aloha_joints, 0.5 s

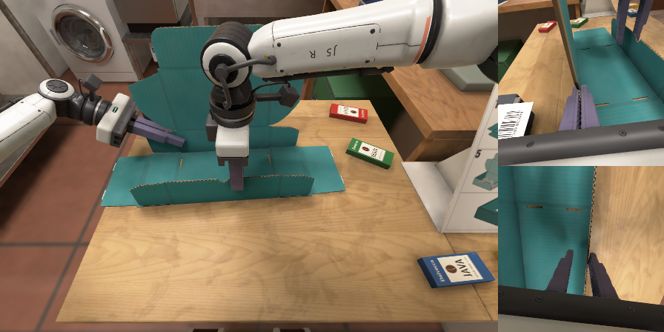R joints 103 7 -105 90 -76 77 -10, 426 24 67, -1 0 -100, -100 1 1, 30. L joints 60 44 -61 59 129 -77 -87, 556 179 48, 1 -87 -49, -100 -3 3, 3. Torso joints 299. Base. Head 0 52. Camera 145 0 461, 62 0 -78, 0 -100 0
[1.039, 0.762, -1.068, 1.031, 2.257, -1.350, -1.517, 0.02, 1.794, 0.127, -1.827, 1.564, -1.334, 1.349, -0.182, 0.24, 0.299, 0.000, 0.000, 0.000, 0.001, 0.902]

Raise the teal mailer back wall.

[1.047, 0.748, -1.071, 1.006, 2.257, -1.382, -1.536, 0.00, 1.735, 0.089, -1.848, 1.401, -1.357, 1.346, -0.297, 0.23, 0.299, 0.000, 0.000, 0.000, 0.000, 0.901]
